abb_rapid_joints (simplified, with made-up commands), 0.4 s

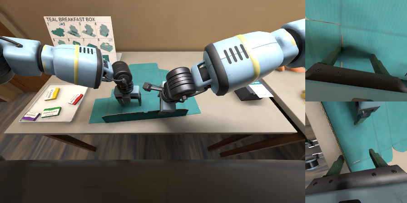R joints 140 21 -120 119 -105 52 12, 462 -36 82, 30 20 -93, 95 -1 30, 77. L joints 132 23 -124 97 -81 60 69, 509 118 15, 0 0 -100, 1 -100 0, 89. Torso joints 369. Base. Head 0 55. Camera 199 -1 480, 57 0 -82, 0 -100 0
T_ROB_R: MoveAbsJ [140.4,21.4,-120.3,119.3,-105.0,52.0,11.9], v10, fine, tool0;
T_ROB_R: g_MoveTo 76.9;
T_ROB_L: MoveAbsJ [131.8,22.9,-123.5,97.1,-81.2,60.5,69.2], v10, fine, tool0;
T_ROB_L: g_MoveTo 89.3;
Set_torso [369.5];
Set_base [0.0,0.0,0.0];
Set_head [0.0,55.0];

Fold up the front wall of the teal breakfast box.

T_ROB_R: MoveAbsJ [137.3,22.8,-121.4,112.7,-101.5,46.8,3.5], v100, fine, tool0;
T_ROB_R: g_MoveTo 76.4;
T_ROB_L: MoveAbsJ [131.4,23.2,-123.6,97.0,-81.2,60.1,68.5], v10, fine, tool0;
T_ROB_L: g_MoveTo 89.6;
Set_torso [368.5];
